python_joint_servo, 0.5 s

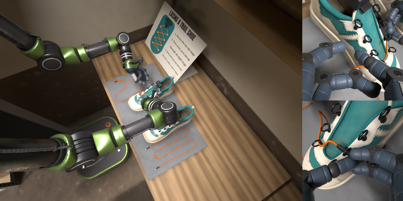R joints 2 8 78 55 -109 31, 501 -73 85, 22 54 -81, 80 -58 -16, 0, tips 0 -4 126, 12 5 129, -12 4 129. L joints 0 7 79 66 -101 34, 525 31 115, 32 -64 -70, -73 -64 24, 0, tips 0 11 145, 12 -18 146, -12 21 97. Torso joints 743. Base. Camera 356 -367 800, 19 36 -91, 88 -47 0
right.servo_j([0.032, 0.132, 1.367, 0.959, -1.907, 0.549])
right.gripper.move(0.000)
right.move_thumb(0.000, -0.004, 0.126)
right.move_index(0.012, 0.005, 0.129)
right.move_middle(-0.012, 0.004, 0.129)
left.servo_j([-0.004, 0.121, 1.375, 1.160, -1.762, 0.590])
left.gripper.move(0.000)
left.move_thumb(0.000, 0.011, 0.145)
left.move_index(0.012, -0.018, 0.146)
left.move_middle(-0.012, 0.021, 0.097)
torso.move(0.743)
base.move(0.000, 0.000, 0.000)

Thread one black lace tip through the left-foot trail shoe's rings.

right.servo_j([0.031, 0.131, 1.368, 0.959, -1.907, 0.549])
right.move_thumb(0.000, -0.004, 0.127)
right.move_index(0.012, 0.003, 0.129)
left.move_index(0.012, -0.018, 0.147)
